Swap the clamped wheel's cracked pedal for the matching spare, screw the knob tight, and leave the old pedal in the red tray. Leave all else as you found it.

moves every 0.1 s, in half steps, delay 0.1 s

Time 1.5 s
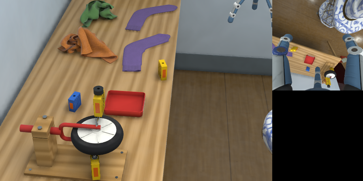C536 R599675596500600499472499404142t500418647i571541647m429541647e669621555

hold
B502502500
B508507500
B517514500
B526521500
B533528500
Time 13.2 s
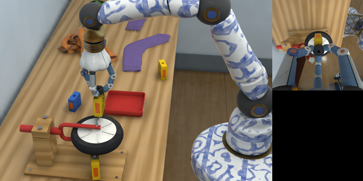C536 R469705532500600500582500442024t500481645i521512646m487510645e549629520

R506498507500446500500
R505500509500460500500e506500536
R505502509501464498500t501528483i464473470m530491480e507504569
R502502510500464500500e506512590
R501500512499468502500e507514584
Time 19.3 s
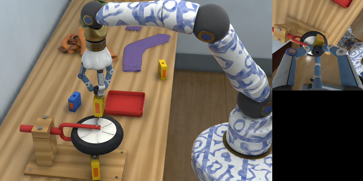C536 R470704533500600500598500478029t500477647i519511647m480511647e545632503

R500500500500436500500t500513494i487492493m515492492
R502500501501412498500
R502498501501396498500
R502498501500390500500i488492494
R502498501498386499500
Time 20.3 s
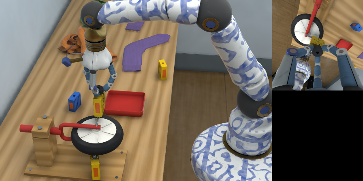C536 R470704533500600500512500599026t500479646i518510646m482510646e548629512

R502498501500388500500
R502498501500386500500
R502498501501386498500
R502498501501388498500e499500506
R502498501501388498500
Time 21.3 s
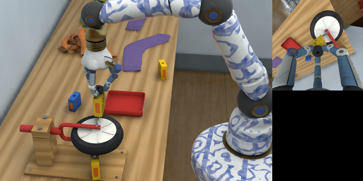C536 R470704533500600500406500466026t500480646i518511646m482511646e550628519

R500498500501386498500
R503498499501388498500
R503498499501386498500
R501498498501386498500
R500498500500386500500
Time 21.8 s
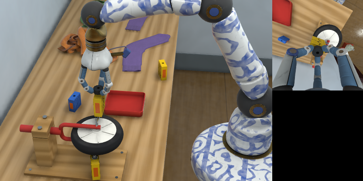C536 R470704533500600500480500402026t500479646i517511646m481510646e550628522

R501498498500386500500
R501498498501388498500
R501498498501386498500
R503498499500392500500
R503498499500416500500
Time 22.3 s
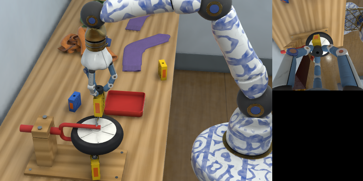C536 R470704533500600500574500432026t500479646i518511646m482510646e550628526

R501498498500444500500
R501498498499458497500
R503500499499462497500t500511496i488491494m513494494e499502522
R501502498501462498500e502508555
R503500499500466500500e503514571
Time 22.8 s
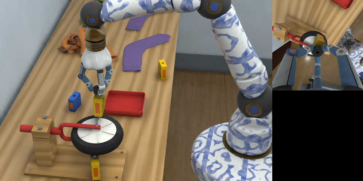C536 R470704533501600500598499481026t500479646i518510646m482510646e550629529

R500498500499480502500
hold
Ri488493494m512493495
Rt500509496i491494495m508495496
Rt500506498i494496497m506496498
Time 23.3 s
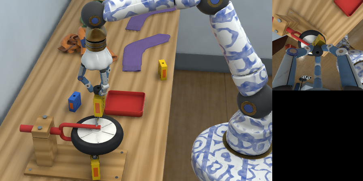C536 R470704533500600500600500497026t500479647i519510646m482511646e551630538

R501500498498504499500t500501499i498499499m502499499
R500500500498510499500t500499500i501500500m499500500
R500500500500520500500t500499500i501501500m499501500
R500500500500530500500t500498500i501501500m498501500
R501500498500548500500t500497500i502501500m498501500
R502500501500566500500t500495500i504503500m496502500
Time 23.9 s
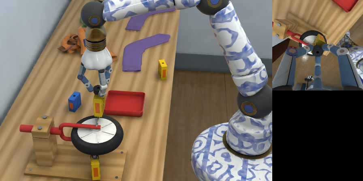C536 R470704533500600500599500484030t500477647i521511647m481512646e551630537

R500498500500588500500m496502500
R500498500499604502500
R500500500501612503500i501501500m498501500
R502500501502614501500
R500500500500614500500
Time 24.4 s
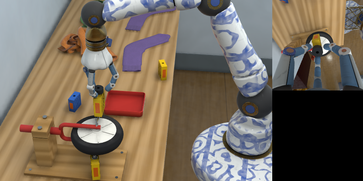C536 R470704533500600500557500418040t500472647i525513647m477514646e551629533

R499500502499614502500
R500498500499614502500
R500498500500614500500
R500500500500614500500
R500500500499614502500
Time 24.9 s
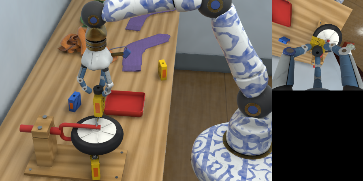C536 R470704533500600500458500409040t500472647i525514647m476514647e551629529

R500498500499614502500
R500498500499614502500
R500500500500614500500
R502500501500614500500
R499500502499614502500
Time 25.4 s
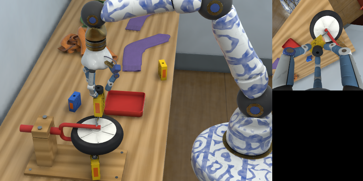C536 R470704533500600500401500489040t500472647i525514647m476514647e550628526

R499500502499614502500
R500500500499614502500
R500500500500612500500
R500498500500614500500
R500500500500614500500
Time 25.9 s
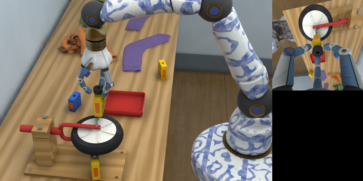C536 R470704533500600500439500579040t500472647i525514647m476514647e550628523

R500500500501614503500
R500500500501614503500
R500498500499614502500
R500500500500614500500
R502500501500614500500
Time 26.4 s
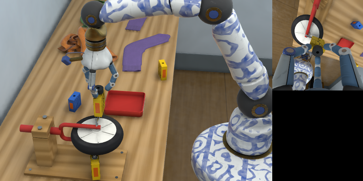C536 R470704533500600500537500593040t500472647i525514647m476514647e549628519

R500500500500614500500
R499498502501614503500
R500498500502604501500
R502498501500578500500
R500500500500554500500
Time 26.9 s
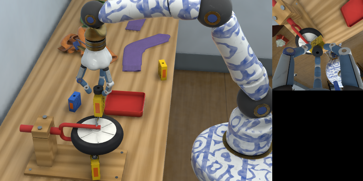C536 R470704533500600500598500518040t500472647i525514647m476514647e549629516

R500502500500542500500e496502485
R502504501500540500500e486510452
R503502499500540500500e478522422
R499496497500530500500e481522430
hold
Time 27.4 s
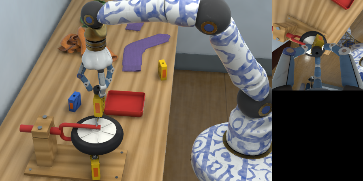C536 R470704533501600500597499475040t500472647i525514647m476514647e546631506

hold
hold
Rt500501500i499500500
Rt500506500i495498500m504497500
R499500502500498500500
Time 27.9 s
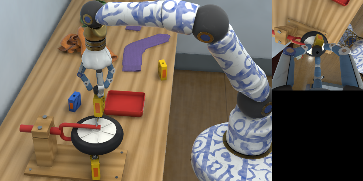C536 R470704533500600500595500470040t500472647i524514647m476514647e545632502

R500502500500496500500t500506500
R500502500500496500500t500506500i496497500m504498500
R500500500500496500500t500501500i496497500m504498500
R500500500500492500500i496497500m501500500
R500500500500484500500t500505498i497498498m504498498
